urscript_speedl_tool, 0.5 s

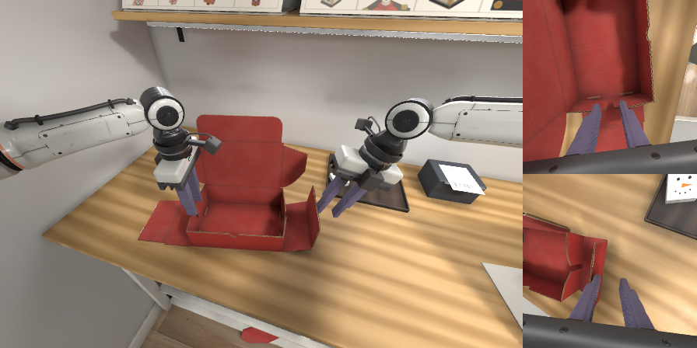R 165 406 324, -32 95 2, 95 32 -6, 35. L -174 415 348, 0 100 1, -6 1 -100, 34. Base. Head 0 42. Camera 492, 0 67 75, 100 0 0

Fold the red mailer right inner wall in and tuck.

speedl(in_tool([0.000, -0.115, -0.028, -0.57, 0.01, 0.00]), a=5) # right
rq_move(123) # right
speedl(in_tool([0.000, 0.000, 0.000, 0.00, 0.00, 0.00]), a=5) # left
rq_move(184) # left
set_base([0.000, 0.000, 0.000])
set_head([0.00, 0.00])
